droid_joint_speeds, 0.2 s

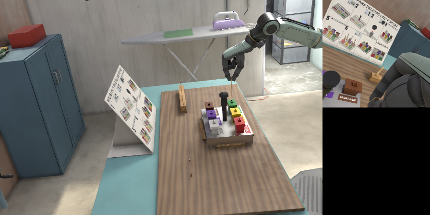R joints -38 -4 118 -23 -78 34, 489 235 218, 9 3 -100, 100 3 9, 0, tips 19 48 148, 22 64 150, 8 54 76, -14 52 67. Torso joints 827. Base. Camera 205 1487 724, 41 -80 -44, -91 -40 -12

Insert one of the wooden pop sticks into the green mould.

[-0.01, -0.02, -0.09, -0.04, 0.09, 0.08, 1.00, 0.000, 0.000, 0.000, 0.000, 0.000, 0.000, 0.000, 0.000, 0.000, 0.000, 0.000, 0.000, 0.000, 0.000, 0.000, 0.00]
